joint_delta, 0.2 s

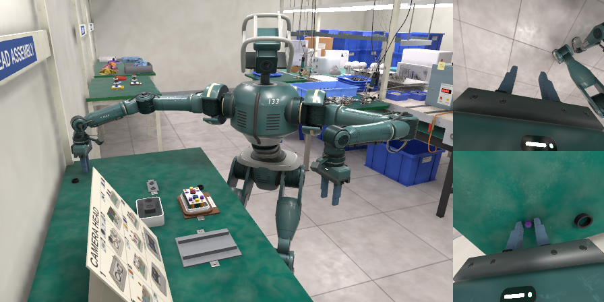R joints 85 83 -101 45 -79 78 -155, 322 -735 815, 0 0 -100, 90 44 0, 24. L joints 92 73 -89 120 -89 93 0, 378 318 897, -1 1 -100, -73 -69 0, 45. Torso joints 316. Base. Camera 1410 350 1434, -87 -33 -36, -35 94 0

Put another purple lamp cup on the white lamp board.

R500500500499500500500486 B500500500
